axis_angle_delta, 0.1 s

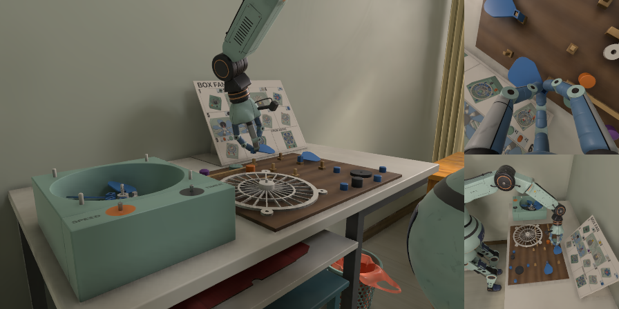R 618 -169 70, -1 -35 -94, 2 94 -35, 6, tips 0 -7 146, 11 5 146, -12 6 147. Base. Camera -65 481 255, 75 -62 -22, -64 -77 -2

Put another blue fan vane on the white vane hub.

position: 0.0 0.0 1.0; gripper: 0.0; thumb: 0.0 0.6 -0.3; index: -1.2 -0.3 -0.6; middle: 1.3 -0.6 -0.7
base: 0.0 0.0 0.0
